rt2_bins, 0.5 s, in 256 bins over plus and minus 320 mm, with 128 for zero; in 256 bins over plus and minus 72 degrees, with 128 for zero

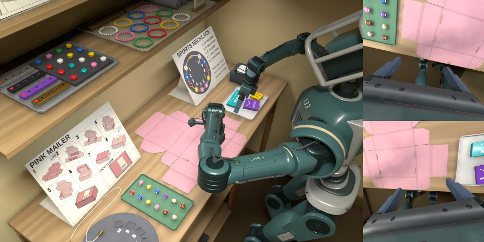R 424 -140 177, 17 19 -97, 19 -97 -16, 110. L 390 197 176, 1 0 -100, 0 -100 0, 110. Base. Camera 30 980 1098, 40 -63 -66, -84 -54 0

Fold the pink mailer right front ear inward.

0 115 122 126 111 144 110 0 128 128 128 128 128 128 0 128 128 128
